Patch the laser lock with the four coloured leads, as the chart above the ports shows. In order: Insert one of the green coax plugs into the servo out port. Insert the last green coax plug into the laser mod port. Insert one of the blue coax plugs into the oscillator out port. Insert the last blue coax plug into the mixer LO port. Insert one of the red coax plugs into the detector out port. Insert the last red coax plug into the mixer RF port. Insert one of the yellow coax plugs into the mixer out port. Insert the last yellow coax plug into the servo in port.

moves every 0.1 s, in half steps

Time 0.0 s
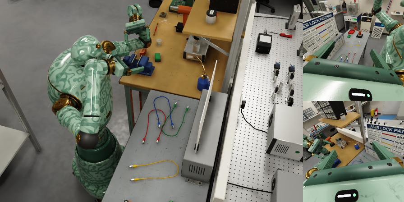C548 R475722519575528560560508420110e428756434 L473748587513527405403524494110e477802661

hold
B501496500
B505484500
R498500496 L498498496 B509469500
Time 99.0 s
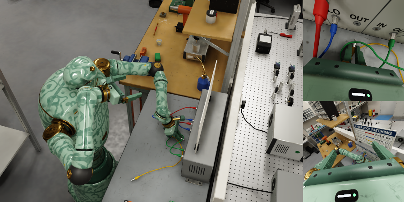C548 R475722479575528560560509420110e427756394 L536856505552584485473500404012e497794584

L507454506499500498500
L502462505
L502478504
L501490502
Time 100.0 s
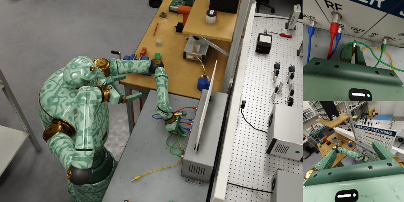C548 R475722479575528560560509420110e427756394 L537849506553584485473500404012e497790586

L515500495
L518500496
L518498496
L516498497
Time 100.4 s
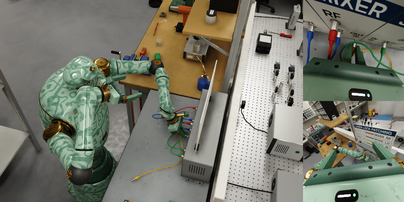C548 R475722479575528560560509420110e427756394 L541849506553584485473500404012e497791584

L514498496
L511500495
L509502496499500498500
L512500497
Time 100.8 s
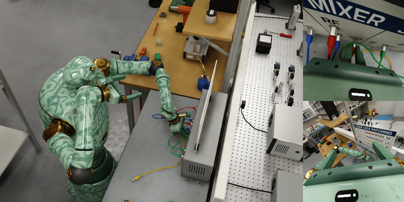C548 R474722480575528560560508420110e427756394 L543849505553584485473500404012e497791583

L514500496
hold
L514502496498500496500
hold
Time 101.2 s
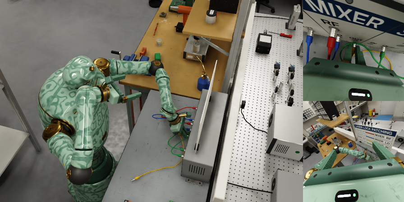C548 R474722480575528560560508420110e427756394 L543849505553584485473500404012e497791583

L510502498
hold
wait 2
L515504495
L521504493
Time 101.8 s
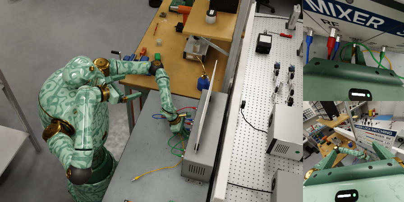C548 R474722480575528560560508420110e427756394 L544849505553584485473500404012e497791582

L525506493498500496500
L527506492498502495500
L522506495
hold
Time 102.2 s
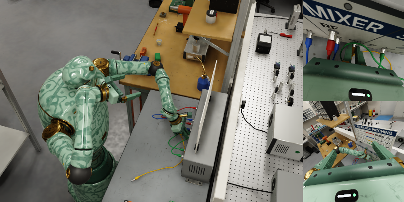C548 R473722480575528560560508420110e427756394 L545849504553583485472500404012e497791582

hold
L514504496
L506502499499500498500
L500502500500500500500
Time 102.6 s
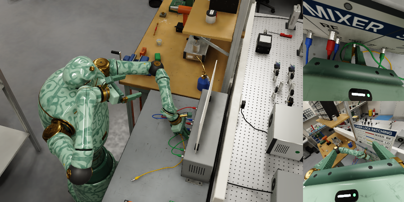C548 R474722479575528560560509420110e427756394 L545849504553583485472500404012e497791582

L496500500501500502500
hold
hold
hold
L496500500501500502522
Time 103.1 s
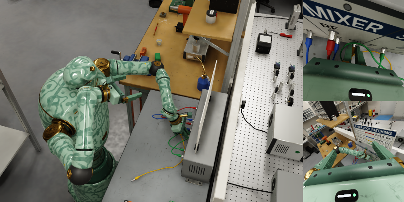C548 R475722479575528560560509420110e427756394 L545849504553584485473500404012e497791582

hold
hold
hold
hold
hold
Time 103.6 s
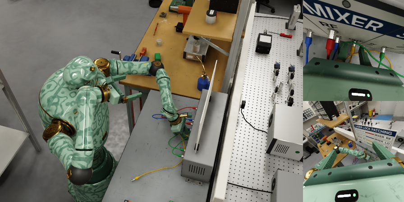C548 R475722479575528560560509420110e427756394 L544849504552584485473500404034e497791582

hold
L494490501
L484482498499502498500
L469474490499514498500
L455472478500526500500
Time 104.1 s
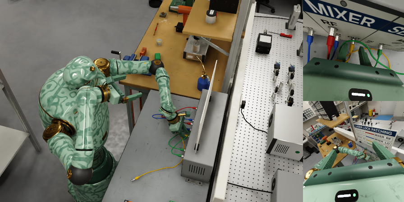C548 R475722479575528560560509420110e427756394 L541846503552584483469500405034e497789584

L451474467498540501500
L452480460498552501500e499488512
L450486456498556501500
L449488453500556500500
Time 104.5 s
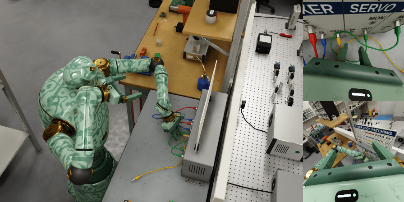C548 R475722479575528560560509420110e427756394 L531842496543584467439500421034e497787586

L445492450500556500500
L441492445498558501500
L440496443498558501500
L440498443498556501500
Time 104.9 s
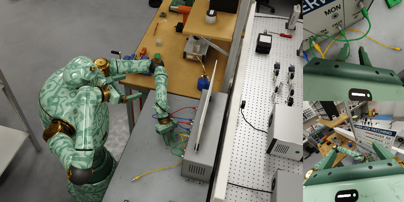C548 R475722479575528560560509420110e427756394 L519841484526585453412500453034e498787583

L437500442498556501500
L437502442498556501500
L439504442497556499500
L439506442497556499500
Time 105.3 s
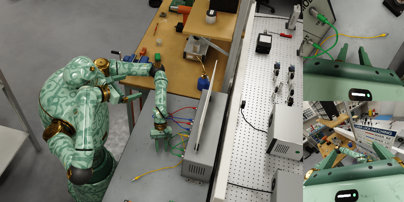C548 R475722479575528560560509420110e427756394 L506842472504585447400500492034e499789574

L440506443500556500500
L442508447500556500500
L443510449497556499500
L446512452497556499500
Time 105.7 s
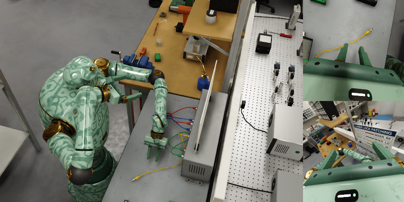C548 R475722479575528560560509420110e427756394 L494844460483585450405500532034e498791560

L449514455497558499500
L451514458499556498500
L454516461499554498500
L459518466497552499500
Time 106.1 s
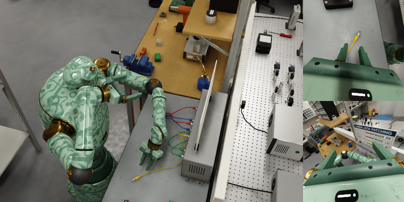C548 R475722479575528560560509420110e427756394 L483847451465585462426500568034e494793544

L465522470497544499500
L469524474499532498500
L477522482499518498500
L486518489
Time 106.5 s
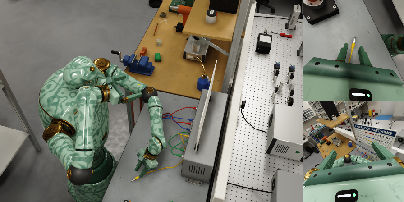C548 R475722479575528560560509420110e427756394 L477852445456585472445500584034e488795532

L494510496
hold
L500500500
hold
hold
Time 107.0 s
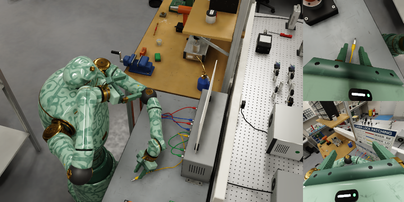C548 R475722479575528560560509420110e427756394 L476854445457586472445500584034e488796531

hold
L496504500500500500496
L489512496500502500500
L484524494
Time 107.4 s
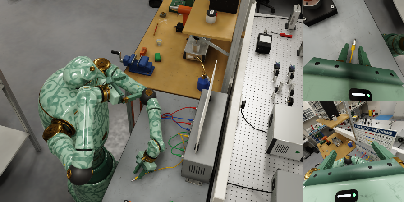C548 R475722479575528560560509420110e427756394 L475855444456585472446500584030e487796531

L484532494500504500500
L489534496
L495530498
L496520500
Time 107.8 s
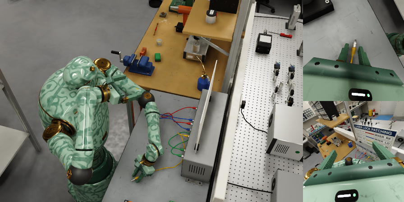C548 R475722479575528560560509420110e427756394 L473862443456585473447500585030e485800529

L498512501
hold
L498510501501500502470
hold
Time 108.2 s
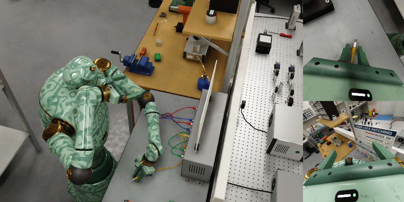C548 R474722479575528560560508420110e427756394 L473862443455585472447501585012e485801529

hold
hold
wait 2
L497498503
L496486506502498499500
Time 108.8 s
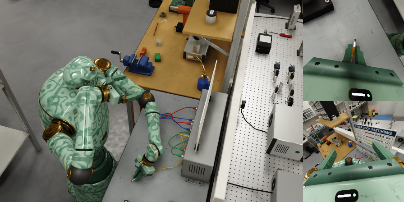C548 R475722479575528560560509420110e427756394 L473862444455585472447500585012e485801529

L500468509502486499500
L504456514502474499500
L510460517501460502500
L514468516501450502500
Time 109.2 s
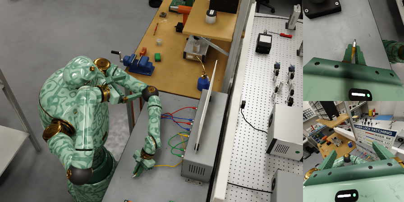C548 R475722479575528560560509420110e427756394 L474854446463585463430500571012e490797537

L517474519501444502500
L518474525501442502500
L520478531501442502500
L522482536501444502500
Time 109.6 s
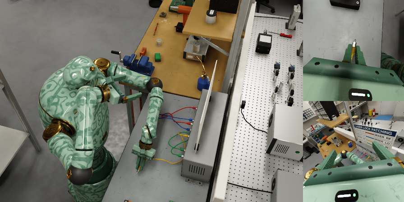C548 R475722479575528560560509420110e427756394 L479850452481585450407500536012e495794550

L526486539501444502500
L527486543501442502500
L530488548501442502500
L532490554503442501500
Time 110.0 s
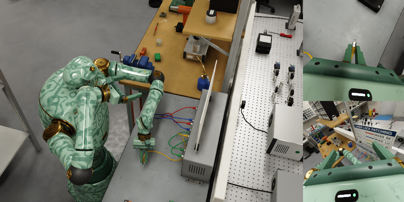C548 R475722479575528560560509420110e427756394 L485847461503584445400500495012e498790561

L535494555503442501500
L538494556503442501500
L541496558502442499500
L542496560502442499500
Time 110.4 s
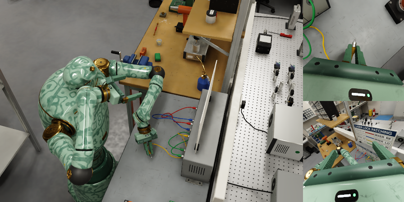C548 R475722479575528560560509420110e427756394 L493845473525584451411500455012e499789569

L543498562500442500500
L544500561502442499500
L546504560502442499500
L548504560502442499500
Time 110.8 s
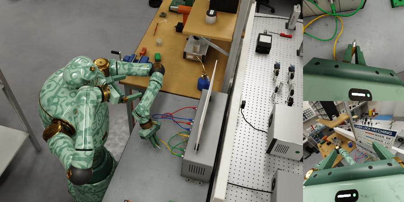C548 R475722479575528560560509420110e427756394 L503845486543583464437499422012e499788574

L552506558503442501500e501486508
L556506554503444501500e502470499
L567508543502456499500e501462497
L577510532502470499500e500476500
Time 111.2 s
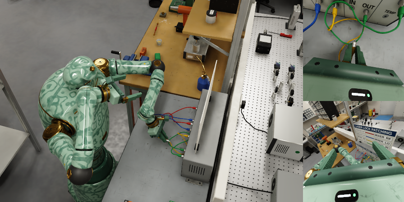C548 R475722479575528560560509420110e427756394 L516846496553583482468500405012e499783576

L574512515502484499500e500498500
L566512501500494500500
L547508492
L527502492
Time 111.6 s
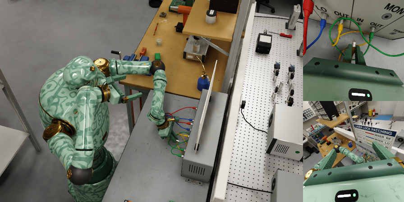C548 R475722479575528560560509420110e427756394 L529848496554583485473500404012e499784576

L512500497
hold
hold
hold
hold
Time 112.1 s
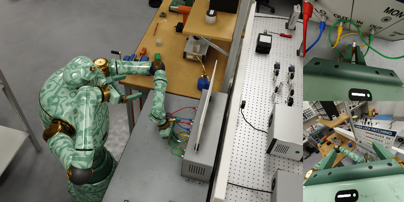C548 R475722479575528560560509420110e427756394 L530849496554583484472500404012e499785575

L511500495
L525502491
L531502491499500498500
L532500493
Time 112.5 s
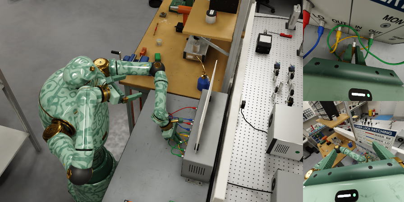C548 R475722479575528560560509420110e427756394 L534849495554583485472500404012e499786574

L527498492
L523496492
L517498495
L514498496
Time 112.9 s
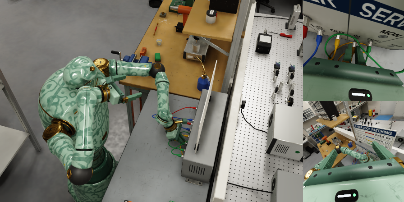C548 R475722479575528560560509420110e427756394 L539849493554582484472500404012e499786572

L512500497
L510502498499500498500
L514502498
L516502497
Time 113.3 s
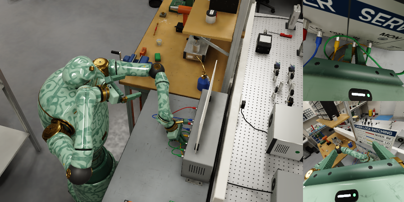C548 R474722480575528560560508420110e427756394 L540849493554582484472500404012e499787572

L518502496
hold
hold
L506504499
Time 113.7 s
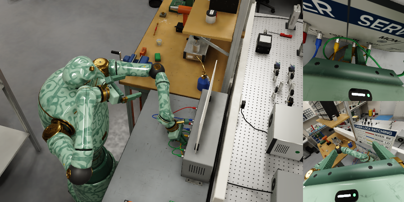C548 R474722479575528560560508420110e427756394 L541848493555582484472500404012e499787571

L500504500
L502504499
L505504498
L507504497500500500500
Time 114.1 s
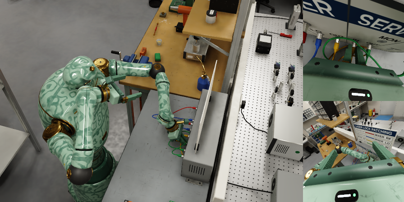C548 R474722480575528560560508420110e427756394 L541848493555582484472500404012e499787571

L509504496
hold
hold
L514504496
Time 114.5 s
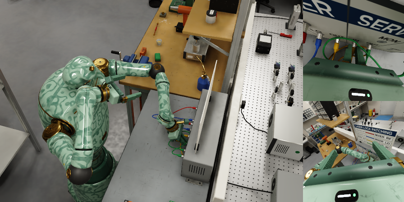C548 R474722480575528560560508420110e427756394 L541848493555582484473500404012e499787571

L515504495499500498500
L517504495498500496500
L521506493
L521506493498500495500
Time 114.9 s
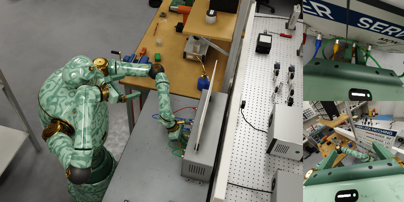C548 R473722480575528560560508420110e427756394 L542848493555582484473500404012e499787571

hold
hold
hold
L514504496499500498500
L505502498500500500500
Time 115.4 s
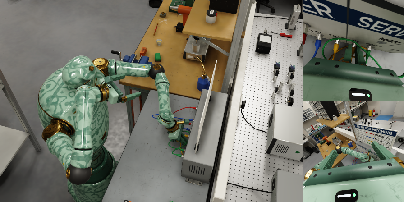C548 R473722480575528560560508420110e427756394 L542848493556582484473500404012e499787571

L500500500
L496498500501502502500
L496498500
hold
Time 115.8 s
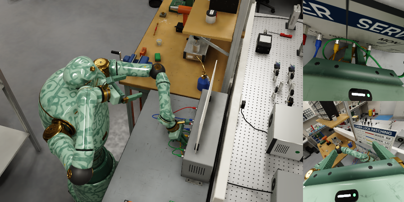C548 R475722479575528560560509420110e427756394 L542848493554582485472500404012e499787571

hold
L496498500500500500522
hold
hold
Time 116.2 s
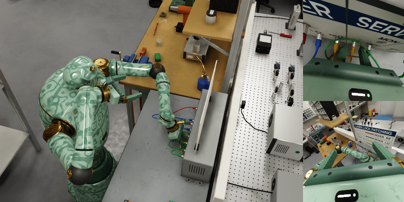C548 R475722479575528560560509420110e427756394 L541848493555582485472500404034e499787571

L498500501
L496496502
L490486502
L481468506
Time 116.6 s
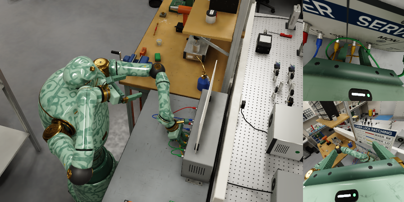C548 R475722479575528560560509420110e427756394 L540847493555582485472500404034e499786572

L471450513
L461432521499500498500
L452420530498500495500
L447414539498500490540e491438543
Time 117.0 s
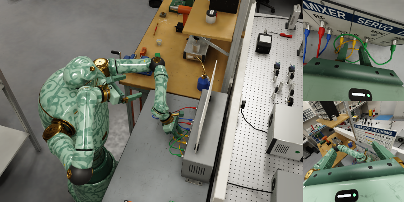C548 R475722479575528560560509420110e427756394 L532834497556581484472500404034e498778578

L448416547497500488540
L449420553498500490540
L453428558498500490540
L460438557499500492500
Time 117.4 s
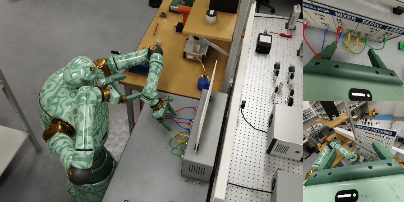C548 R475722479575528560560509421110e427756394 L523820506562577482472500404095e495766590

L468452551499500494500
L478466538500500496500
L485480526
L493490514
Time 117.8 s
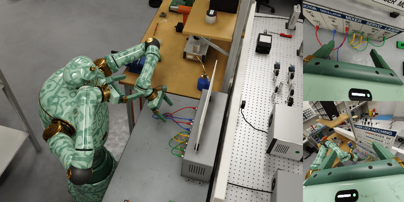C548 R475722479575528560560509420110e427756394 L517810516565574481472500404110e491762598

L496496506
hold
hold
hold
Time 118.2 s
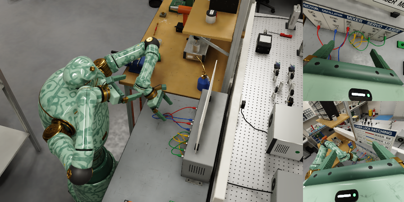C548 R475722479575528560560509420110e427756394 L516810517565574481472500404110e491762599

hold
hold
hold
hold
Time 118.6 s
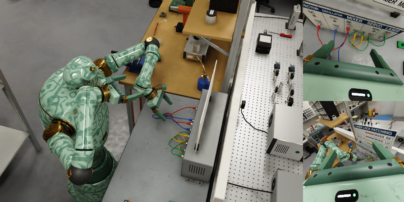C548 R475722479575528560560509420110e427756394 L516810517565574481472500404110e491762599

done
